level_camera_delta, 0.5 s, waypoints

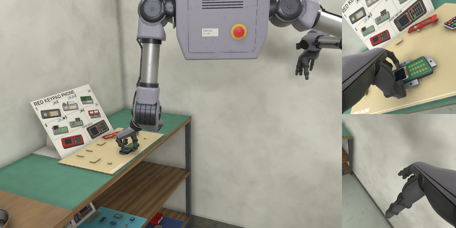R 631 303 1554, 0 100 0, 6 0 100, 96, tips 15 -12 123, 26 105 124, 5 106 125, -16 106 122, -40 102 103. L -229 631 1454, -2 100 2, 96 3 -27, 21, tips 15 -21 108, 23 -71 110, 5 -44 65, -12 -42 58, -27 -39 53. Base. Camera 648, -1 30 95, 100 2 0

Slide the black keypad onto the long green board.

L511485674499501498499t501499500i500500500m500501509r500502508l500501507 B500500500
